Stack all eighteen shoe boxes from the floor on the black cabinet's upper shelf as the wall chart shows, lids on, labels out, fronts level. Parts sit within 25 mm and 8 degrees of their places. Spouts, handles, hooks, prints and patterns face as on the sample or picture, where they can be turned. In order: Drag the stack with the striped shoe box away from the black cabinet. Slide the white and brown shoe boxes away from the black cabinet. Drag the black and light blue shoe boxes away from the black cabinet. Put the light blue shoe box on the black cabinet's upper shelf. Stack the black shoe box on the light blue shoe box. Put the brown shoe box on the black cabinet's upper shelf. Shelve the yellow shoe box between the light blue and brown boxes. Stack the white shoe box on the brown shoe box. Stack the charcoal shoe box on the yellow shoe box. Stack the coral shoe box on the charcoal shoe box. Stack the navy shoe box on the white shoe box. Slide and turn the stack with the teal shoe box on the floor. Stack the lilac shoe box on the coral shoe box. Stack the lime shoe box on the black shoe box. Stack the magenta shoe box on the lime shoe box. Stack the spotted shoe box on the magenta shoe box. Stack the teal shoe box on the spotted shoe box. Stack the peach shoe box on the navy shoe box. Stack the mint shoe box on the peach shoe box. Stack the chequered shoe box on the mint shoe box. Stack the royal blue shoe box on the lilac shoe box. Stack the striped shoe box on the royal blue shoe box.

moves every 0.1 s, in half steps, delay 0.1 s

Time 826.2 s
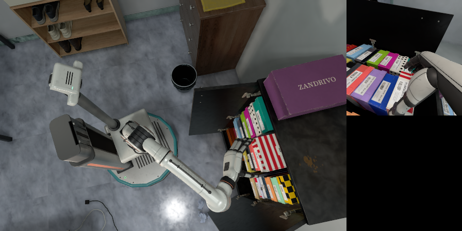C572 R578760277587545521477499597136t521482674i530639679m506641678r483642673l460640649e451726295

R490498498500494500500t500510502i500492500m500495500r499495500l501496502
R492498498500494498500t500510500m500495500r499494500
R492500498500494498500t500509500i500499500m500499500l500499501
R492500498t500510502i500494500m500496500r500497500l500496502
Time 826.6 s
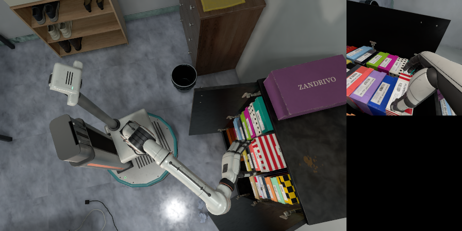C572 R576760276586544525472500596111t522497677i530629678m506632678r482632672l461636652e452727294

R496498500500498500500t500501500i500500499m500498500l500499501
R500498502500498500500t500500499i501500500m500499500l500498501
R504500502500498500500t500514500i500494501m500497500l500499500
R508500502t500499499i500501500m500499500
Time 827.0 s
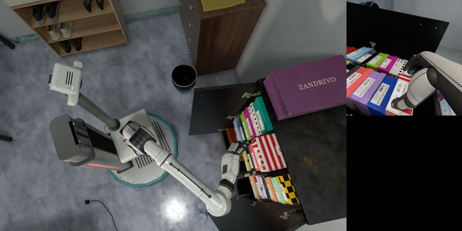C572 R575760276586544527471500596104t522502677i530628678m506629678r482630672l461632653e452727293

R510500504t500499500
R512500504m500501500l500499501
R514498504t500499500m500501500
R516498504l500500501
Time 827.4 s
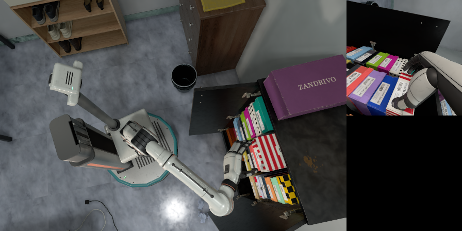C572 R578761276586544527470500595103t521504677i530629678m506628678r482630672l461631653e454728292

R518498506l500501500
R522498506
R526498506
R532498508
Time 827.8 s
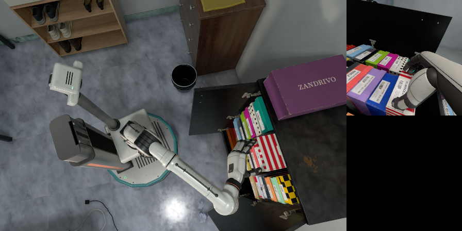C572 R583761277585544527470500595103t521504677i530629678m506629678r482630672l461632653e457730291

R538498510
R540498510
R538498508
R532498508
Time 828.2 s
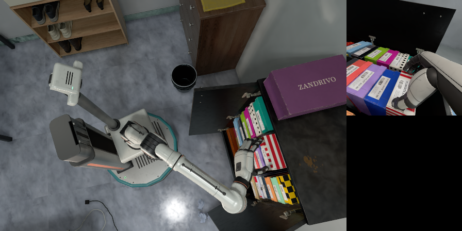C572 R591761279585545527470499595103t521504677i530629678m506629678r482630672l461632653e463734289

R526498508
R518498506
R510498504
R506496502
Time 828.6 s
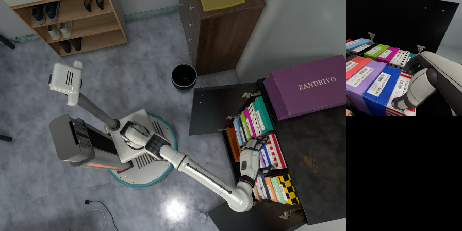C572 R597761280585545527470499595103t521504677i530629678m506629678r482630672l461632653e468738288

hold
hold
hold
R484498498
R468498494
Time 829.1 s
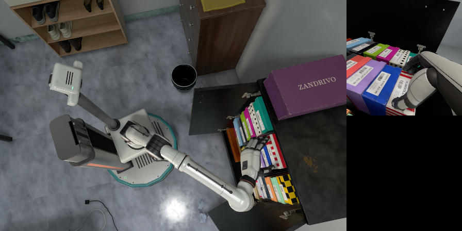C572 R598761280586544527470500595103t521504677i530629678m506629678r482630672l461632653e469739288

R454496492
R448496492
R452498492
R462498494
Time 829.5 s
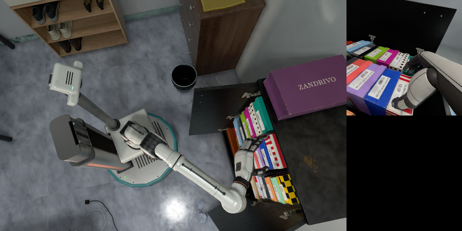C572 R589761279586544527471500596103t521504677i530629678m506629678r482630672l461632653e462733290

R478498498
hold
hold
hold
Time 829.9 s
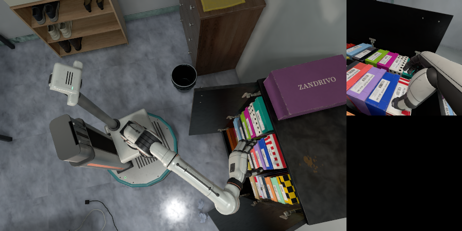C572 R584761278586544527471500596103t521504677i530629678m506629678r482630672l461632653e458731291

hold
hold
R500498502
hold
hold
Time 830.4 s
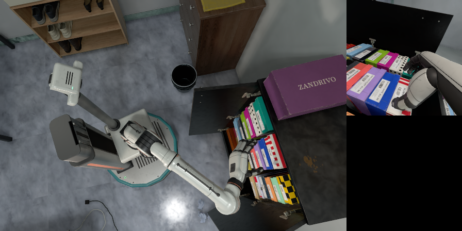C572 R584761278586544527470500595103t521504677i530629678m506629678r482630672l461632653e458731291

hold
R488498498t500494500i500506500m500506500r500506500l500505498
R474498496t500488500i500512500m500512500r500511500l500509496
R460496494t500485499i500514500m500516500r500515500l500512494
R450498490t500487498i500510500m500514500r500514500l500510495
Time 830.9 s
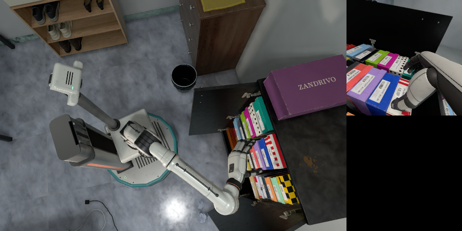C572 R582761277586544527470500595116t521497677i530636678m506635678r482636673l461637651e457730292

R440498488i500506499l499508496
R434498488t500496499i500504499
R432498488
R432500488
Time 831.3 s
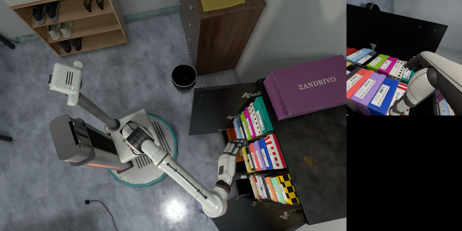C572 R569761275586544527471500596136t521485675i530645678m505649678r482650673l460647646e449725295

R430500488
R432498488
R440498490
R446500492
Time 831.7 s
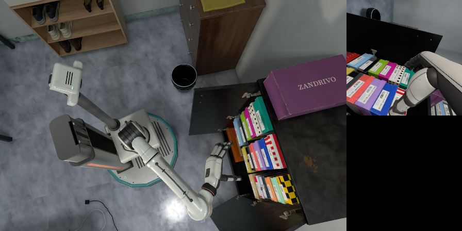C572 R555761272586543526471500596136t521484675i530649677m506649678r482650673l460647646e440722298

R458500494
R472500496
R486500498
hold
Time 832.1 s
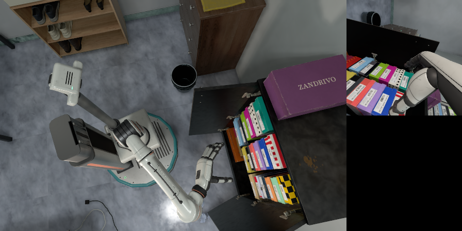C572 R545761270586544527471500596136t521484675i530649677m506649678r482650673l460647646e436720301

hold
hold
hold
hold
